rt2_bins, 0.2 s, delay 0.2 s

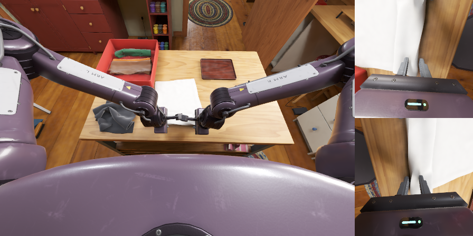R 371 -91 21, 35 14 -93, 94 0 35, 27. L 376 56 21, 34 -14 -93, -94 0 -34, 29. Base. Head 0 63. Camera 98 0 603, 46 0 -89, 0 -100 0

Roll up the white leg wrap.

0 128 128 128 128 127 128 207 128 127 128 128 129 128 203 128 128 128 128 128
